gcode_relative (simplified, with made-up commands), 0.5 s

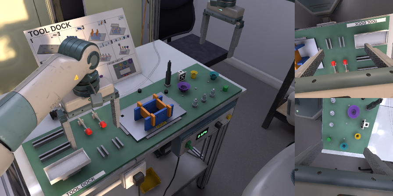R 554 -315 1051, 0 0 -100, 100 2 0, 128. L 502 247 968, 1 -1 -100, -1 100 -1, 128. Base. Camera 60 400 1485, 60 -46 -65, -60 -80 2

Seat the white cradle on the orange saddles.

T1 G91 G1 X0.0 Y0.4 Z0.1
T2 G91 G1 X-5.0 Y75.0 Z-17.9 A-0.1 B0.0 C0.0 S128.0
